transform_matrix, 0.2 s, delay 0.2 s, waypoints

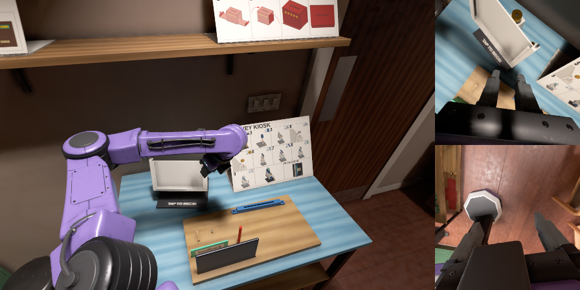R 344 -395 392, 0 0 -100, 0 -100 0, 94. L 420 474 249, 0 48 -88, 100 1 0, 29. Base. Head 49 37. Camera 107 66 746, 52 60 -60, 75 -66 0
right matrix: 1.000 0.000 0.001 0.344 0.000 -1.000 -0.001 -0.395 0.001 0.001 -1.000 0.392; gripper: 0.094
left matrix: -0.007 1.000 -0.004 0.420 0.877 0.008 0.481 0.474 0.481 0.000 -0.877 0.249; gripper: 0.029
base: 0.000 0.000 0.000
head: 0.855 0.646

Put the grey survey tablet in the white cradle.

right matrix: 1.000 0.000 0.001 0.343 0.000 -1.000 -0.001 -0.395 0.001 0.001 -1.000 0.392
left matrix: -0.263 0.945 -0.193 0.410 0.762 0.326 0.560 0.416 0.592 0.000 -0.806 0.239
